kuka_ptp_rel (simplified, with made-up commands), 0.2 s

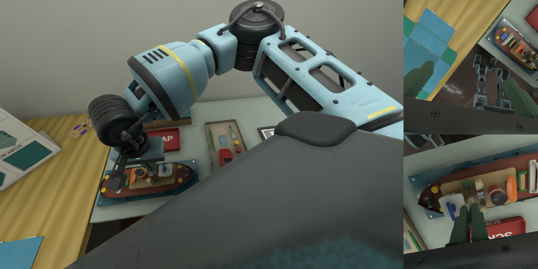R joints 126 13 -103 111 -84 77 -59, 381 3 131, 0 0 -100, 42 91 0, 5. L joints 12 137 35 107 137 -89 37, 399 297 402, 0 0 -100, 0 -100 0, 110. Torso joints 420. Base. Head -32 54. Camera 168 -39 517, 49 -31 -81, -54 -84 0

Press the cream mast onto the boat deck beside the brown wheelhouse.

R: PTP_REL {A1 -0.77, A2 -0.14, A3 -0.72, A4 0.24, A5 -1.12, A6 -0.61, A7 0.51}
R: GRIP(4.7)
L: PTP_REL {A1 0.06, A2 -0.04, A3 -0.01, A4 0.05, A5 0.00, A6 -0.01, A7 0.02}
